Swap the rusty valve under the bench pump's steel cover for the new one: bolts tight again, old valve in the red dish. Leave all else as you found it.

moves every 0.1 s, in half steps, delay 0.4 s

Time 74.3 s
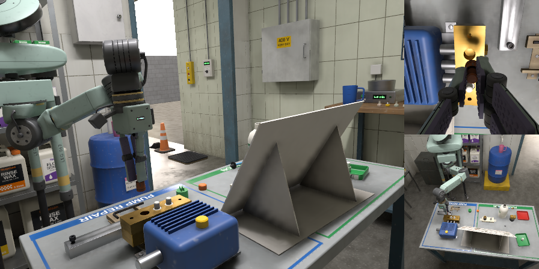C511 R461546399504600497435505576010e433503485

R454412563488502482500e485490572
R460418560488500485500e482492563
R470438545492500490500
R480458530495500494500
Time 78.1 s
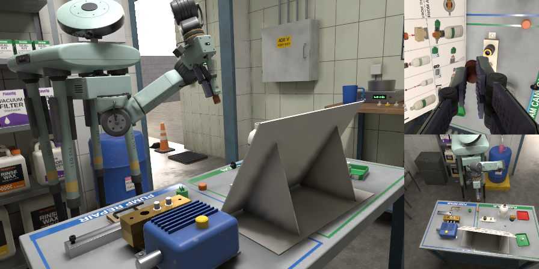C511 R509509462528594480440533573010e488492555

B519548499
B518547499
B517545500
B517544500
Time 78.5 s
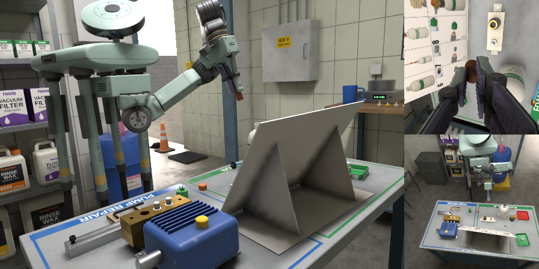C511 R526509474528594480440533573010e505492566

B517544500
B516542500
B515540500
B514538500
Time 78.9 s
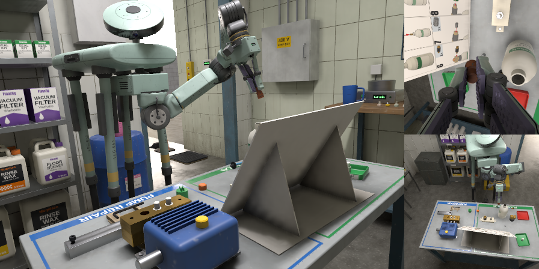C511 R542509483528594480441533573010e523492577

B513535500
B513533500
B512531500
B511528500
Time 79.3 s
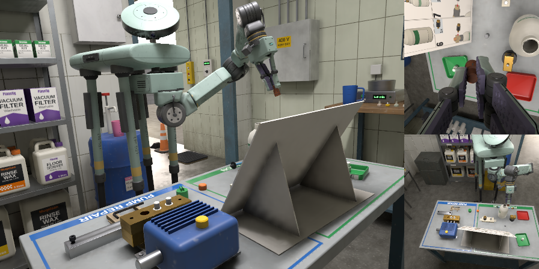C511 R559509494528594480441533573010e539492587

B510527500
B509524500
B508521500
B507517500
